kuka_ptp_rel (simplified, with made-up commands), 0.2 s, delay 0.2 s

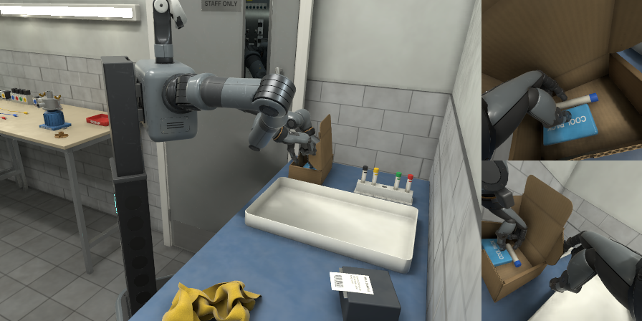R joints 78 80 -115 136 0 -74 130, 523 -205 141, 39 -2 -92, 87 -32 37, 34, tips 17 12 124, 27 83 125, 6 43 75, -13 40 67. L joints 66 17 -70 59 68 -45 19, 665 -89 34, -15 -9 -98, -78 62 6, 12, tips 17 -26 124, 25 -66 125, 6 -44 75, -13 -40 66. Torso joints 707. Base. Camera -192 -1267 639, 36 85 -38, 92 -38 2

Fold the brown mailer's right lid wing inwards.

R: GRIP(31.4)
R: SET_index({index_x 0.0, index_y -1.3, index_z 0.0})
L: GRIP(10.9)
